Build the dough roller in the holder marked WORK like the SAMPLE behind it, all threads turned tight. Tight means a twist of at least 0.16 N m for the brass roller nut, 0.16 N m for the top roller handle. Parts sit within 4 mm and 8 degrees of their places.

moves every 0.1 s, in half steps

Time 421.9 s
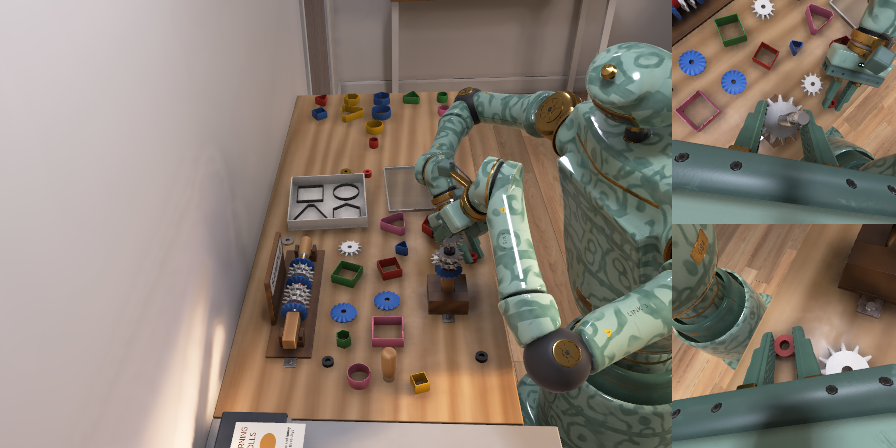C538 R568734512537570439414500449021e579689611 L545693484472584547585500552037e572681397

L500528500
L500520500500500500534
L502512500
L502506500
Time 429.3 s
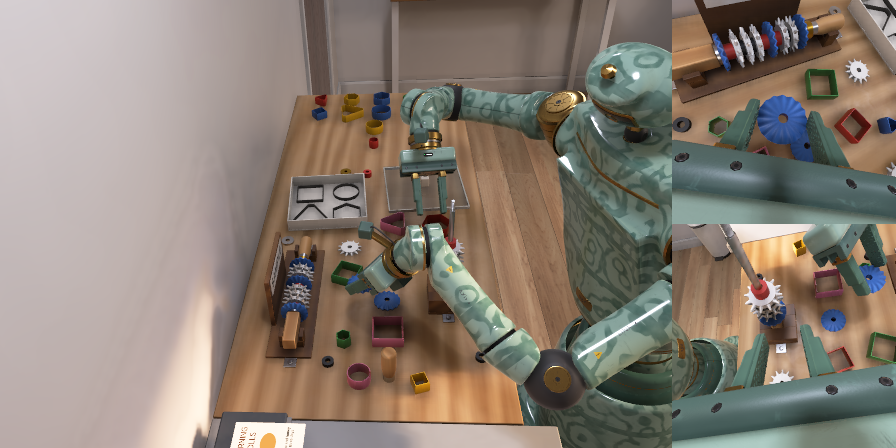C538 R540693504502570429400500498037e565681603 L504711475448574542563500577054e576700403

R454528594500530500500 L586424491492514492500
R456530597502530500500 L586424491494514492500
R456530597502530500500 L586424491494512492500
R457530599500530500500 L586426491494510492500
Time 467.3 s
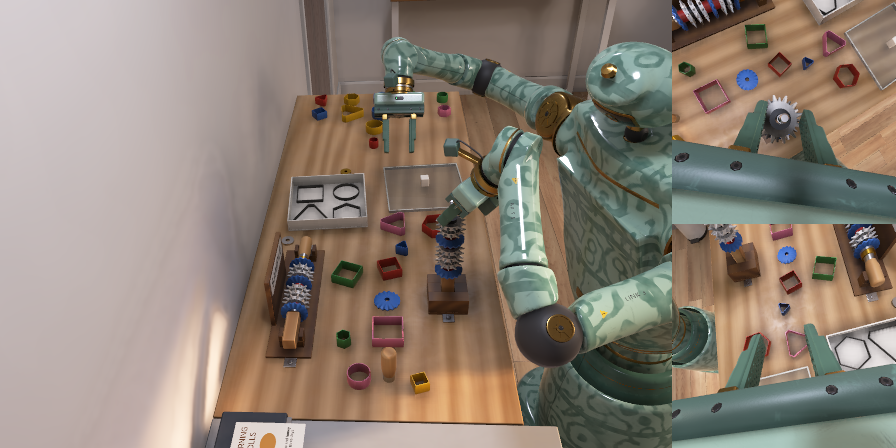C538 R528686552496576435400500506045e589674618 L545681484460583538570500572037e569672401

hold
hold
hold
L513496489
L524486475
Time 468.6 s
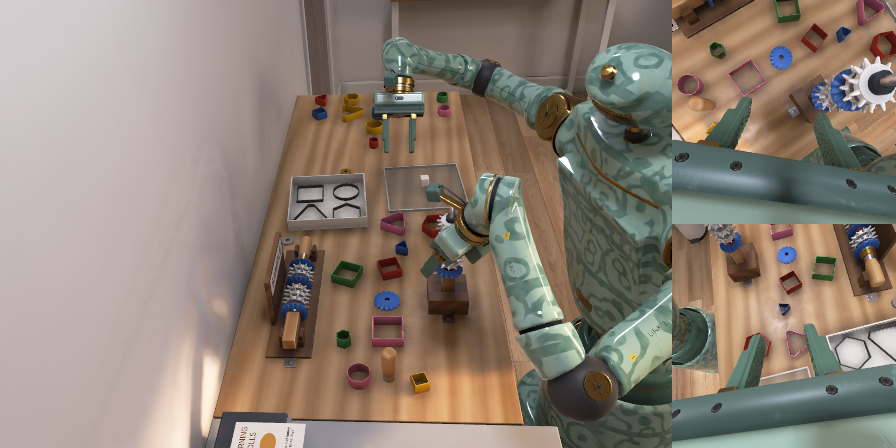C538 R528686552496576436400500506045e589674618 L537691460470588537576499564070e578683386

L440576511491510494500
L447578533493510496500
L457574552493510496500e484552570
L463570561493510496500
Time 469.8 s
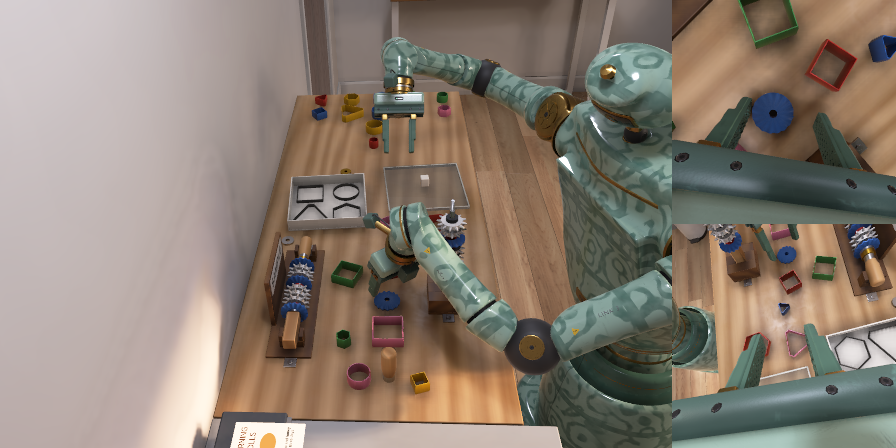C538 R528686552496576436400500506045e588674618 L517726486482594529586500552070e572701421

hold
hold
L494510492
L487526485
L491536486
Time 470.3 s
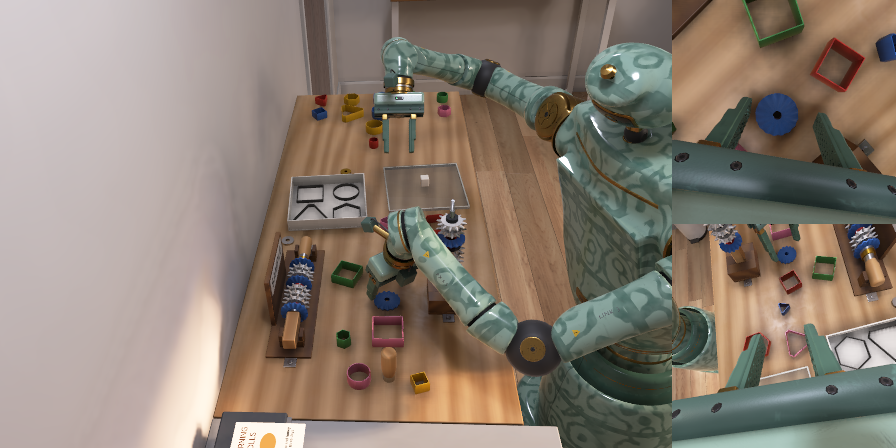C538 R528686552496576435400500506045e589674618 L515729484482594529586500552070e573702421

L497534495
L500524500
L502512500
L502506500
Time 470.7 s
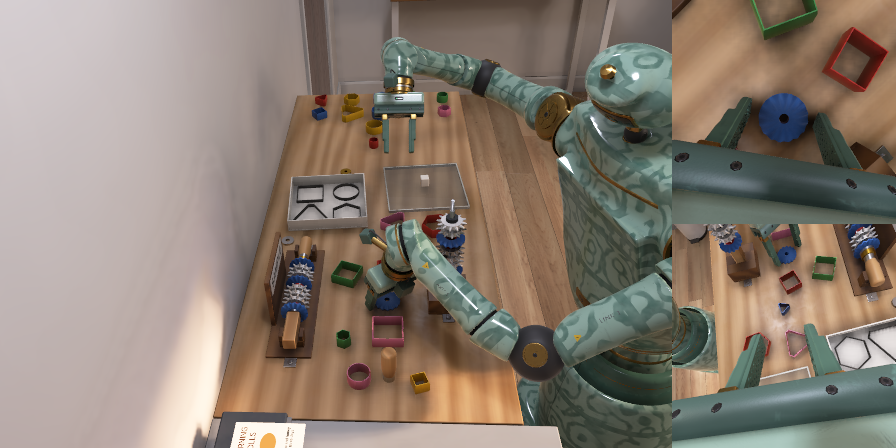C538 R528686552496576435400500506045e589674618 L515735484482594529586500552070e575705421

hold
L500500500
L500500500500500500460
L500500498500500500460
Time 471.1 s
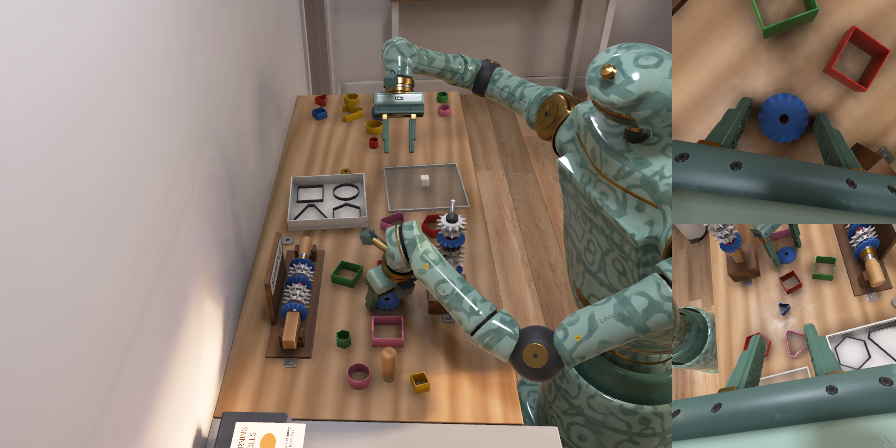C538 R528686552496576435400500506045e589674618 L515735484482594529586500552062e575705421

L502500500500500500460
L502500500500500500490
L502500500500500500490
L500500500500500500490
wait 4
R484510496502502498500 L502482498
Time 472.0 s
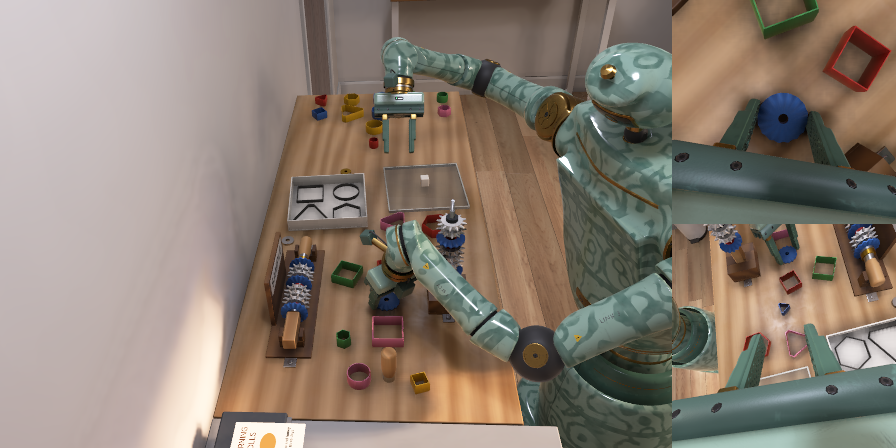C538 R528686552496576435400500506045e588674618 L515735484482594529586500552054e575705421

R464522494 L503460497
R441534487502504500500 L509438488498498500500
R426544483504506501500 L518424475498496498500
R413550478504508499500 L530420458497494497500
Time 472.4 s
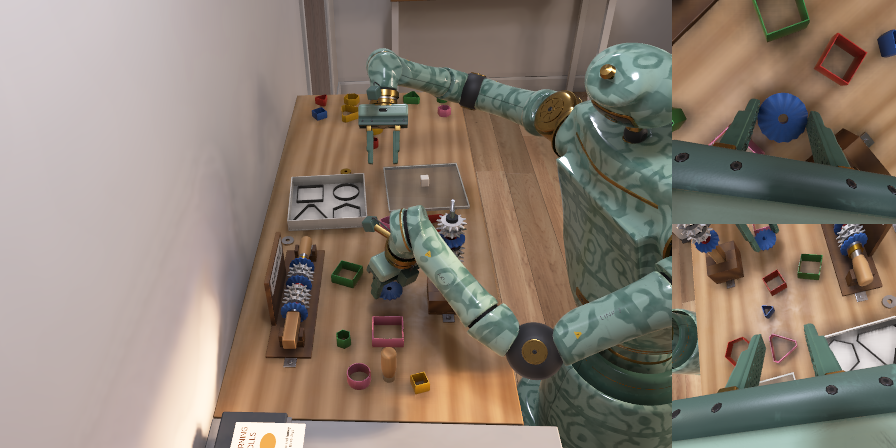C538 R517693549495578437400500509045e579681613 L517723481482594528585501553054e572700417

R406554479506508499500 L537422445495494497500e492454445
R404556478506508501500 L543422438495494495500e496446438
R404556478506510501500 L543420438495494495500e499434434
R404556480506510501500 L543420438493492494500e501426433
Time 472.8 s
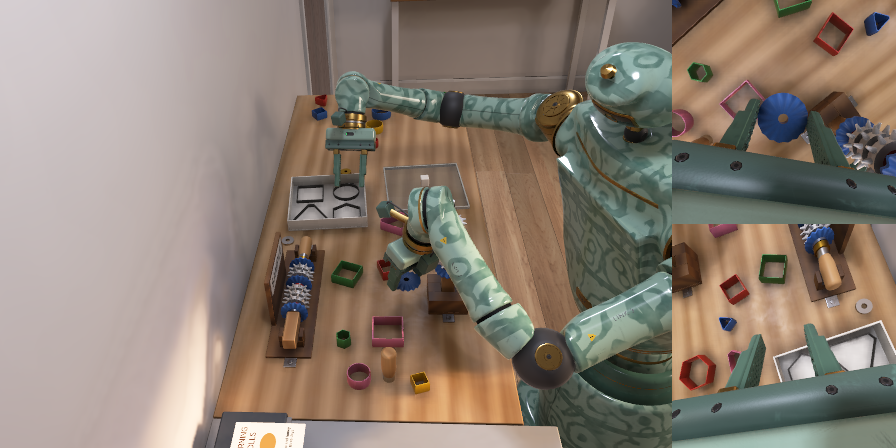C538 R497705544492580441401501514045e565687601 L525707469482595525582501557054e571688404

R404558480506510501500 L545420438493492494500
R404558480506510501500 L547418445493492494500
R404556480506508501500 L551414456493492494500
R412552482504508501500 L556412478494490492500
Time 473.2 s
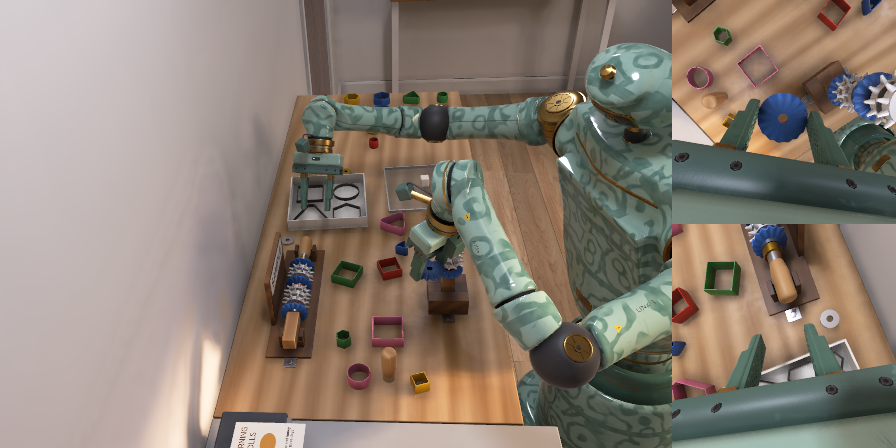C538 R476717540490582444402501519045e552687585 L534689458483597519578501562054e573671392

R420550482504508501500 L560414499494488492500
R437540488504508501500 L561422528494488492500
R457526492504506501500 L558432552494490492500
R476514497 L551446565495490495500
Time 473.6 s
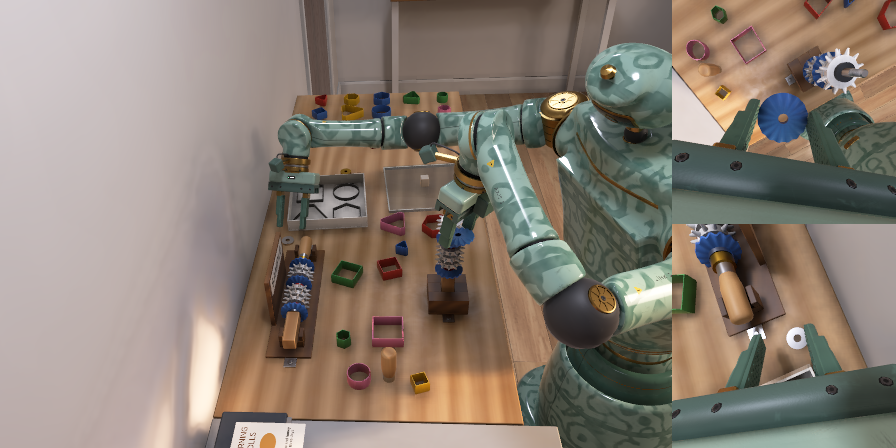C538 R463725537488584447403501523045e542680567 L546673463487598514573500568054e574649394

L540460567497492497500
L530474556498494498500
L519484541498498498500
L510492521
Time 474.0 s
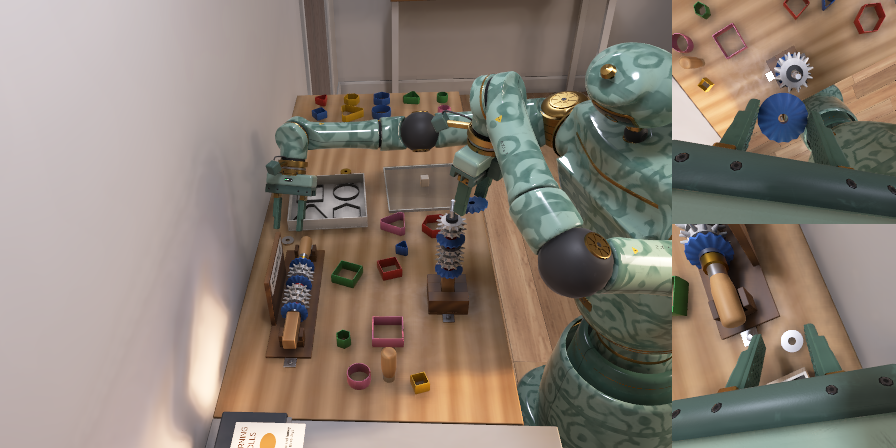C538 R462726537487584447403500524045e541679564 L552667475488599511570500571054e573639404

hold
L502498500
hold
R500502500 L502500502
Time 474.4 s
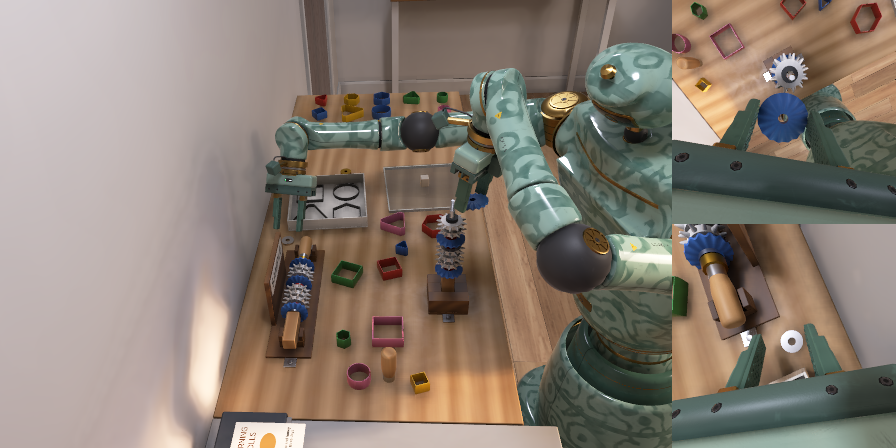C538 R462726537487584447403500524045e541679564 L553666476488599511570500571054e573639404

R497514497 L494500509500498500500
R494524492 L485500519
R495520493e486470445 L478500526
R498508498e490472461 L475500527
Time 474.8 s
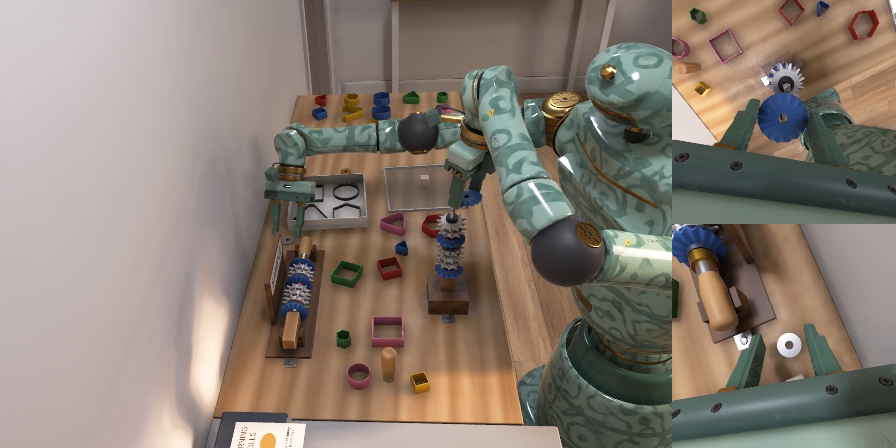C538 R461730536487584447403500524045e539676557 L550667479489599511569500572054e572639408

L484500517
hold
hold
hold
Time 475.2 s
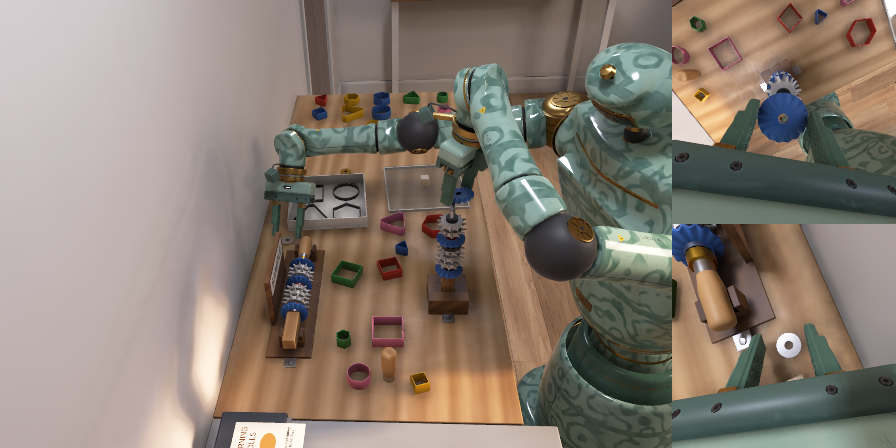C538 R461730536487584447403500524045e539674555 L547667481488599511569500572054e571639411

hold
R498504500500508500500e513542542 L496502507
R498510502500514500500e522562565 L489506514500502500500
R502516502498518500500e524556559 L488508516
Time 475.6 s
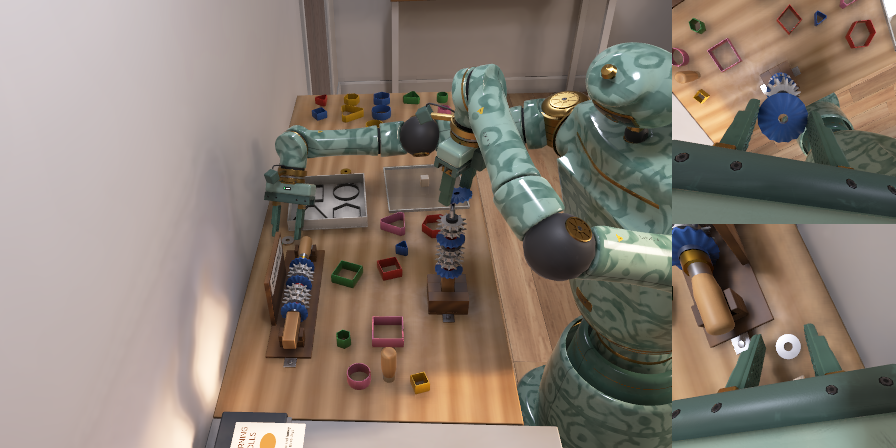C538 R460731536484584448404500529045e541681562 L546668483489599511570500572054e570640412

R500516500498518502500e519542541 L494508509
R500512500500514502500 L500512502
R502508500 L502518500
R500506500 L500522502
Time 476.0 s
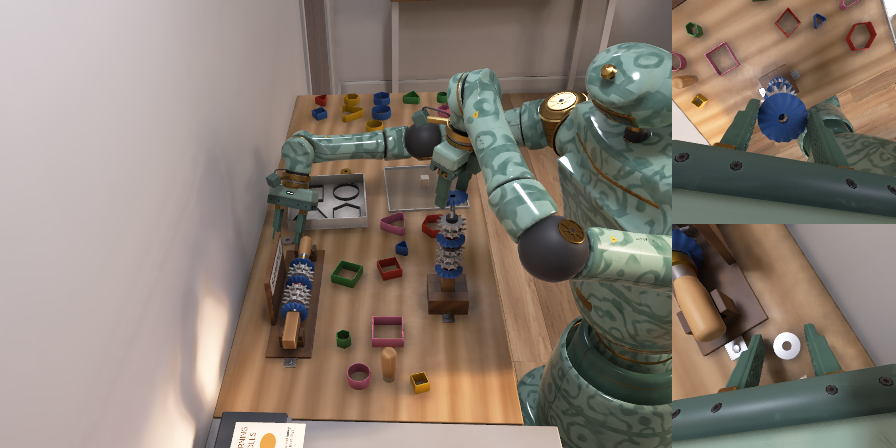C538 R460734536479584449408500538045e544687568 L545671484488599511570500571054e569642413

L497522503
R500502500 L499522504
L500522502
R502502500500500500460 L500520498505500505500e495532487
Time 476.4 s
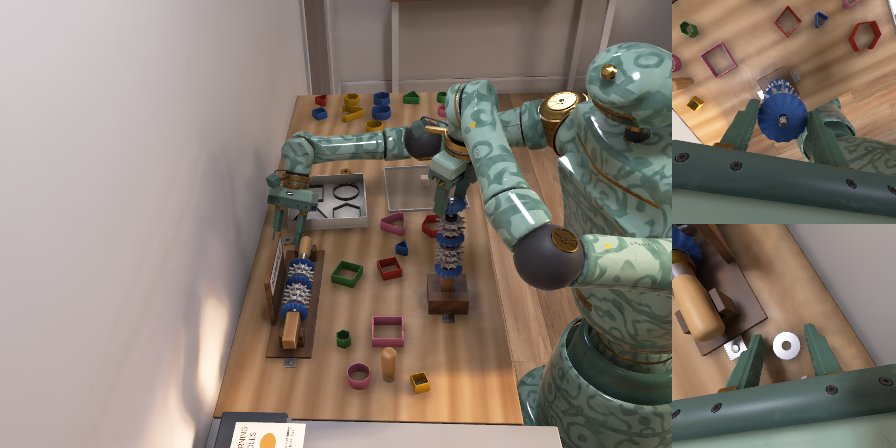C538 R460734536479584449407500538045e544687567 L545676484489599511570500571054e568646413

R502504500500500500460 L503514497515500516500e494550470
R500504500500500500470 L505510497520500519500
L503508497517500514500
L500506498510500509500
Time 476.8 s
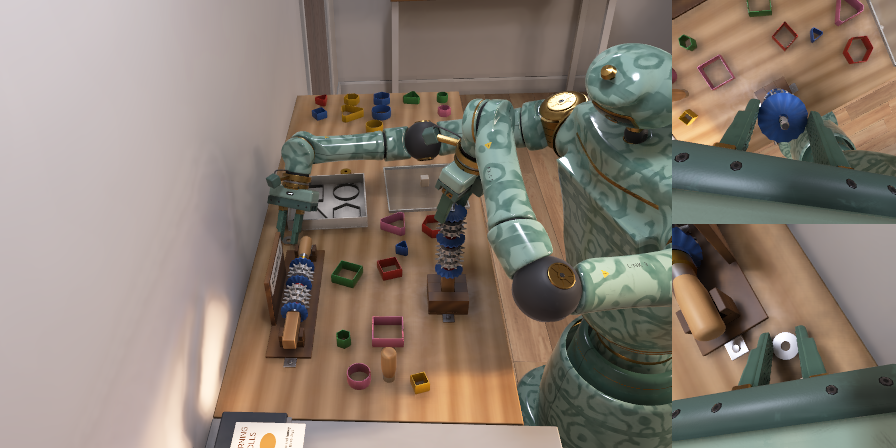C538 R460734536479583449407500538027e544687567 L545678484478595522570500571054e568656407

L500506500
L500504500500500502515
hold
L502502500
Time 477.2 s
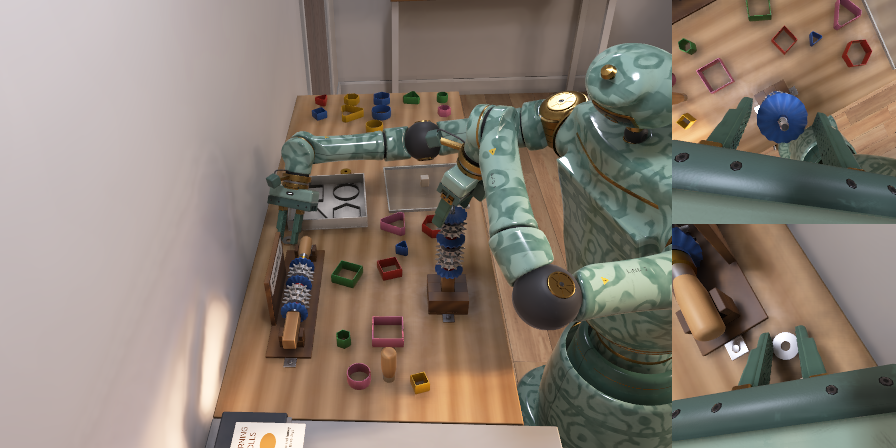C538 R460734536479583449407500538027e544687567 L545679484476594524570500571069e568658406

hold
L500500500
hold
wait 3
R500482500 L513490489
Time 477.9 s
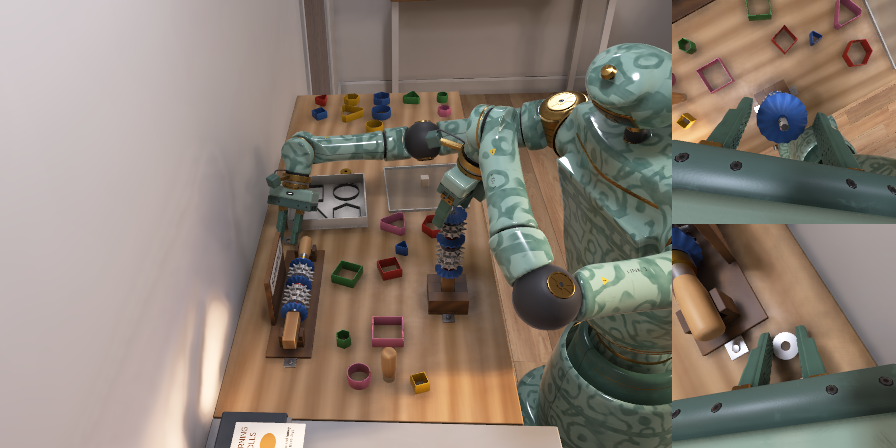C538 R460734536479583449407500538027e544687567 L545680484476594524570500571069e568658406

R502460500 L527480471500500500474
R511430496502502500500 L540466450502498502500
R526412494 L544462432503492503500
R547410490504502499500 L530468412506484508500
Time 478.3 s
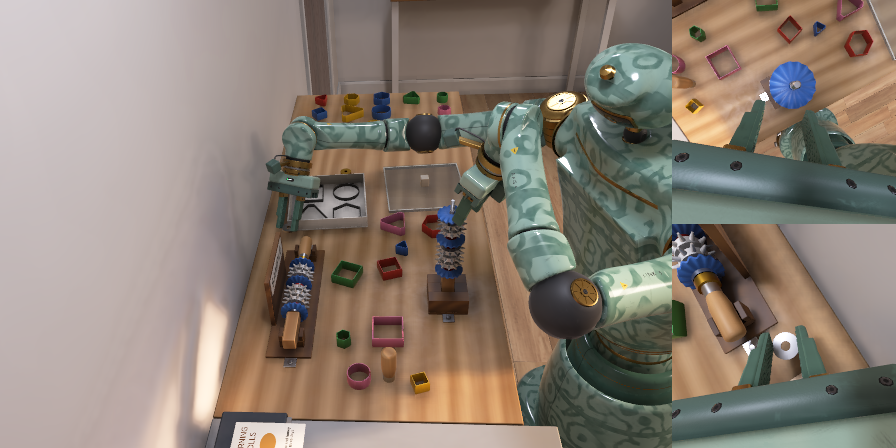C538 R462722535478584450408500539027e545685573 L552674474474593524568500573043e572653396

R569418485505504497500 L513478396511476513500
R583424476507504495500 L503484388513472515500
R586426472507504495500e522492540 L499486385511470517500
R587432470506504493500 L499486385511470517500e579532413
